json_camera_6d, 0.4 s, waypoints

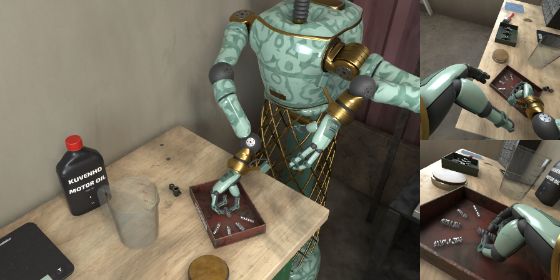R 43 198 1093, 11 98 18, -94 16 -31, 2, tips 16 27 90, 16 46 92, 5 37 54. L 203 15 968, -61 29 74, 16 -87 47, 81, tips 13 10 103, 18 -89 104, 3 -89 105. Camera 825, -1 -79 -61
{"right": {"position": [0.043, 0.198, 1.093], "rotation": [0.329, 0.141, -0.934, -0.938, 0.159, -0.306], "gripper": 0.002, "thumb": [0.016, 0.027, 0.090], "index": [0.016, 0.046, 0.092], "middle": [0.005, 0.037, 0.054]}, "left": {"position": [0.203, 0.015, 0.968], "rotation": [-0.778, -0.404, -0.481, 0.159, -0.867, 0.472], "gripper": 0.081, "thumb": [0.013, 0.010, 0.103], "index": [0.018, -0.089, 0.104], "middle": [0.003, -0.089, 0.105]}}

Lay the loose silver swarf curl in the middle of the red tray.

{"right": {"position": [0.043, 0.196, 1.092], "rotation": [0.322, 0.135, -0.937, -0.941, 0.155, -0.301], "gripper": 0.026, "thumb": [0.014, 0.009, 0.091], "index": [0.014, 0.066, 0.092], "middle": [0.005, 0.037, 0.059]}, "left": {"position": [0.202, 0.015, 0.968], "rotation": [-0.778, -0.403, -0.481, 0.159, -0.868, 0.471], "gripper": 0.081, "thumb": [0.013, 0.010, 0.103], "index": [0.018, -0.089, 0.104], "middle": [0.003, -0.089, 0.105]}}
